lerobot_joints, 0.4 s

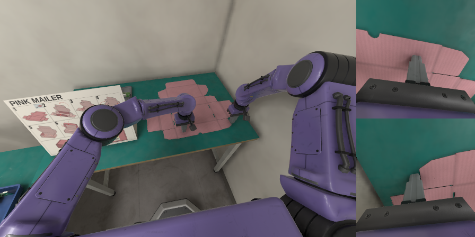R joints 126 19 -7 85 3 -45 -5, 533 -404 812, 0 0 -100, -7 100 0, 0. L joints 98 -14 55 56 -39 -77 87, 516 -107 815, 0 0 -100, -7 100 0, 0. Torso joints 712. Base. Head -9 52. Camera 123 -12 1422, 61 -10 -78, -16 -99 0
{"right_j1.pos": 125.5, "right_j2.pos": 19.2, "right_j3.pos": -7.1, "right_j4.pos": 84.9, "right_j5.pos": 3.4, "right_j6.pos": -45.2, "right_j7.pos": -5.3, "right_grip.pos": 0, "left_j1.pos": 97.8, "left_j2.pos": -14.2, "left_j3.pos": 55.3, "left_j4.pos": 55.8, "left_j5.pos": -39.2, "left_j6.pos": -77.4, "left_j7.pos": 87.0, "left_grip.pos": 0, "t1.pos": 712.4, "forward.pos": 0.0, "left.pos": 0.0, "turn_left.pos": 0.0, "pan.pos": -9.2, "tilt.pos": 51.7}

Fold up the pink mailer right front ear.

{"right_j1.pos": 126.7, "right_j2.pos": 18.5, "right_j3.pos": -7.0, "right_j4.pos": 85.7, "right_j5.pos": 3.8, "right_j6.pos": -46.0, "right_j7.pos": -4.5, "right_grip.pos": 0, "left_j1.pos": 97.4, "left_j2.pos": -14.2, "left_j3.pos": 55.2, "left_j4.pos": 55.5, "left_j5.pos": -39.4, "left_j6.pos": -77.2, "left_j7.pos": 86.7, "left_grip.pos": 0, "t1.pos": 712.1, "forward.pos": -0.1, "left.pos": 0.0, "turn_left.pos": 0.0, "pan.pos": -9.2, "tilt.pos": 51.7}
